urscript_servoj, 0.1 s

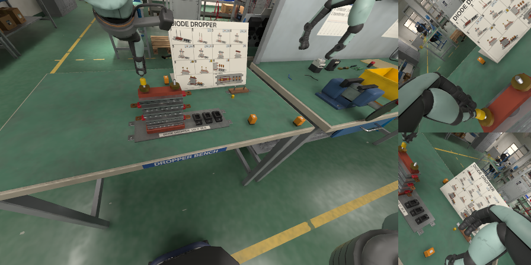R joints 92 104 -27 102 144 -117 60, 466 -370 321, -1 0 -100, 98 20 -1, 43, tips 12 12 105, 20 67 105, 6 67 105. L joints 148 41 -107 83 121 -77 93, 611 1 222, 0 0 -100, -100 -1 0, 0, tips 13 -34 105, 20 -43 106, 5 -43 105. Torso joints 119. Base. Camera 235 -29 396, 60 -25 -76, -29 -95 9
servoj([1.6108, 1.8066, -0.4647, 1.7736, 2.5211, -2.0427, 1.0393]) # right
rq_move(119) # right
set_thumb([0.012, 0.012, 0.105]) # right
set_index([0.020, 0.067, 0.105]) # right
set_middle([0.006, 0.067, 0.105]) # right
servoj([2.5819, 0.7188, -1.8760, 1.4487, 2.1165, -1.3501, 1.6148]) # left
rq_move(255) # left
set_thumb([0.013, -0.034, 0.105]) # left
set_index([0.020, -0.043, 0.106]) # left
set_middle([0.005, -0.043, 0.105]) # left
set_torso([0.119])
set_base([0.000, 0.000, 0.0000])

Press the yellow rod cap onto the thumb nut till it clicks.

rq_move(120) # right
servoj([2.5813, 0.7197, -1.8766, 1.4516, 2.1143, -1.3485, 1.6165]) # left
set_thumb([0.014, -0.042, 0.102]) # left
set_index([0.019, -0.038, 0.104]) # left
set_middle([0.005, -0.038, 0.103]) # left
